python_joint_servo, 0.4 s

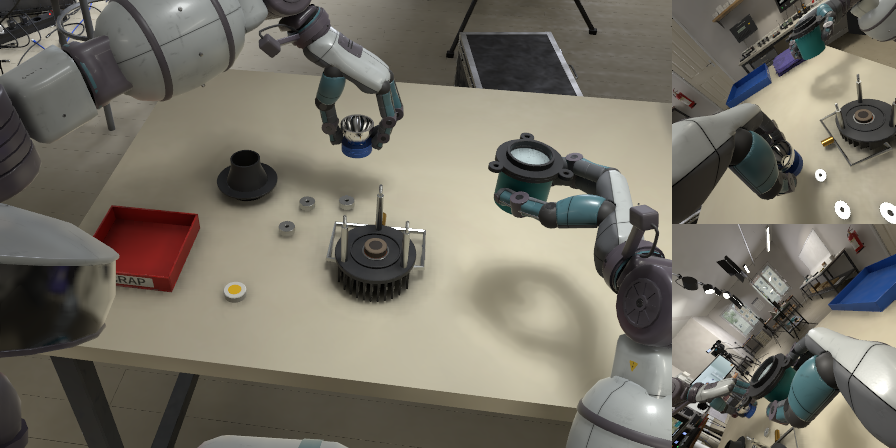R joints 42 28 33 124 -116 65 -118, 684 -424 185, 57 80 -21, 82 -58 0, 57, tips 26 18 153, 29 96 154, 5 96 154. L joints 124 4 -80 52 109 -70 -46, 878 -201 118, -1 0 -100, -1 100 0, 39, tips 21 -27 153, 29 -90 155, 6 -84 154. Torso joints 292. Base. Camera -39 -234 746, 75 5 -66, 7 -100 0
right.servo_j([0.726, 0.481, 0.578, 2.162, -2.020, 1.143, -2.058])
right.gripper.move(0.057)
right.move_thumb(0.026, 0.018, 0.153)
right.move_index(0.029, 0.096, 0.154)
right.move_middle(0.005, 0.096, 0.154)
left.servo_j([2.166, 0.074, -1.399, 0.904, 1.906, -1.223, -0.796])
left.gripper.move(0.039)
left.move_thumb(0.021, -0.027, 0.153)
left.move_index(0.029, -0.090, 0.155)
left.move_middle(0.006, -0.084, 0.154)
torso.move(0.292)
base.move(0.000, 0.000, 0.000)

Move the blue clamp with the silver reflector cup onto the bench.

right.servo_j([0.727, 0.482, 0.579, 2.163, -2.018, 1.144, -2.057])
right.gripper.move(0.043)
right.move_thumb(0.027, 0.060, 0.142)
right.move_index(0.029, 0.069, 0.148)
right.move_middle(0.006, 0.082, 0.150)
left.servo_j([2.113, -0.063, -1.382, 0.549, 1.912, -1.248, -1.044])
left.gripper.move(0.024)
left.move_thumb(0.022, -0.037, 0.152)
left.move_index(0.029, -0.079, 0.153)
